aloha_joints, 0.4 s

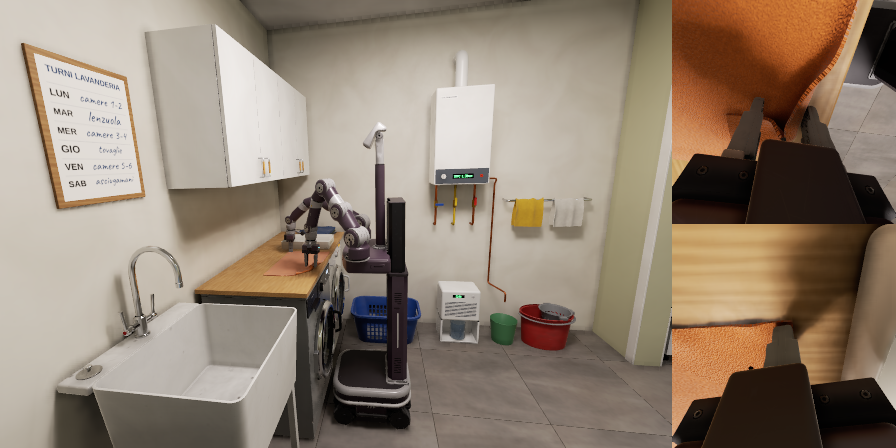R joints 18 62 -7 74 0 47 -25, 572 -356 892, 7 -2 -100, 12 -99 2, 0. L joints -36 38 -9 128 -4 20 -56, 350 -12 906, 4 0 -100, -99 10 -4, 44. Torso joints 698. Base. Camera -42 1655 1484, 14 -97 -19, -99 -13 -3
[-0.622, 0.669, -0.153, 2.233, -0.070, 0.357, -0.981, 0.47, 0.317, 1.077, -0.121, 1.294, 0.008, 0.821, -0.445, 0.00, 0.698, 0.000, 0.000, 0.000]

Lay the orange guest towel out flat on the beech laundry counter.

[-0.622, 0.656, -0.157, 2.235, -0.067, 0.364, -0.984, 0.47, 0.317, 1.080, -0.120, 1.294, 0.007, 0.817, -0.445, 0.00, 0.697, 0.000, 0.000, 0.000]
